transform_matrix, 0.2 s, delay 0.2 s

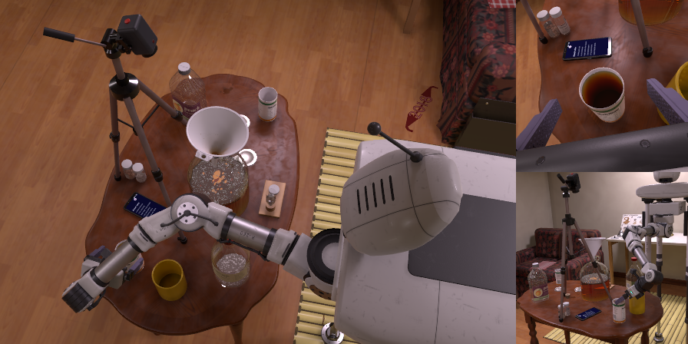R 823 -29 140, -9 -76 -64, -99 11 0, 110. Base. Camera 320 482 1639, 10 -50 -86, -98 -20 0
matrix: -0.072 -0.994 -0.087 0.823 -0.635 0.112 -0.764 -0.029 0.769 0.000 -0.639 0.140; gripper: 0.110
base: 0.000 0.000 0.000

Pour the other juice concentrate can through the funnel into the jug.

matrix: -0.072 -0.994 -0.085 0.822 -0.635 0.111 -0.764 -0.052 0.769 0.000 -0.639 0.087
